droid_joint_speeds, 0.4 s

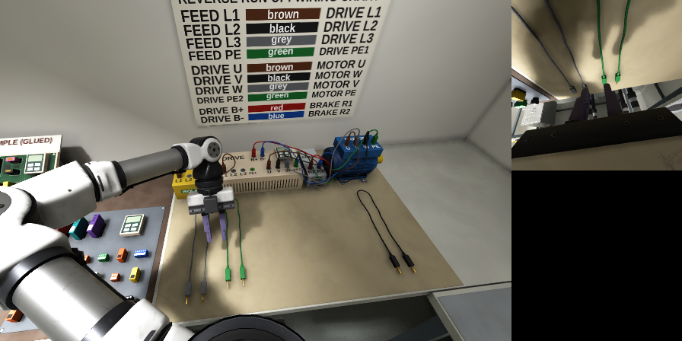R joints -63 103 103 111 57 96 132, 573 62 79, -56 -4 -83, 8 -100 0, 26. Torso joints 664. Base. Head -6 43. Camera 252 -8 608, 72 -7 -69, -10 -100 0

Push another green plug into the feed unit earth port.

[0.14, -0.15, 0.18, -0.07, -0.13, 0.11, -0.08, 0.76, 0.000, 0.000, 0.000, 0.000, 0.00, 0.00]
